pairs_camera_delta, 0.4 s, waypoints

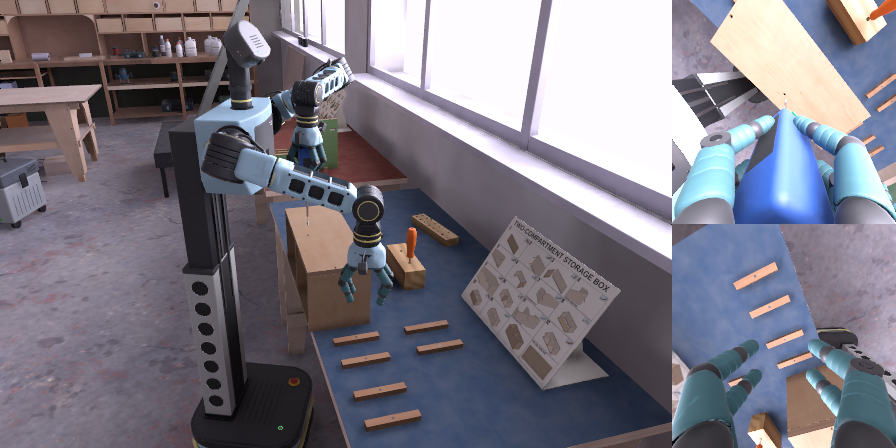R 68 159 1114, 1 90 43, -99 -6 14, 50, tips 19 -34 131, 19 33 131, -19 33 131, -19 -33 131. L -85 -155 1423, -3 90 43, 85 25 -46, 17, tips 19 16 129, 19 -17 130, -19 -17 130, -19 17 130. Base. Camera 1735, -1 -90 -43

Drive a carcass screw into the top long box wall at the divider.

R: position x=-4 y=-5 z=+2 rotation rx=-0.2 ry=+0.1 rz=-0.2 grip=+1 thumb thumb_x=+0 thumb_y=+0 thumb_z=+0 index index_x=+0 index_y=+0 index_z=+0 middle middle_x=+0 middle_y=+0 middle_z=+0 ring ring_x=+0 ring_y=-1 ring_z=+0 | L: position x=-5 y=-4 z=+3 rotation rx=-0.1 ry=+0.1 rz=-0.1 grip=-15 thumb thumb_x=-2 thumb_y=-38 thumb_z=-25 index index_x=+2 index_y=+51 index_z=-57 middle middle_x=+2 middle_y=+51 middle_z=-57 ring ring_x=+2 ring_y=-51 ring_z=-57
